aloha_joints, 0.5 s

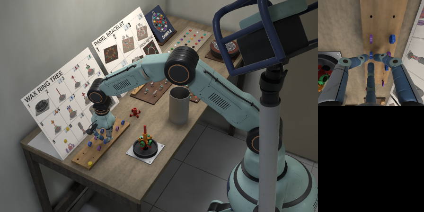R joints -8 39 77 -4 55 46, 571 72 50, 1 -4 -100, 81 -58 3, 15, tips 0 -15 146, 14 8 147, -13 7 146. Torso joints 228. Base. Camera -63 1022 1186, 29 -70 -65, -92 -39 1
[-0.139, 0.680, 1.338, -0.078, 0.957, 0.807, 0.10, 0.000, -0.015, 0.146, 0.014, 0.008, 0.147, -0.013, 0.007, 0.146, 0.228, 0.000, 0.000, 0.000]

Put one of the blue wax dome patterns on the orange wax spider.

[-0.139, 0.703, 1.337, -0.087, 0.939, 0.814, 0.05, 0.000, -0.010, 0.146, 0.009, 0.005, 0.147, -0.009, 0.005, 0.146, 0.228, 0.000, 0.000, 0.000]
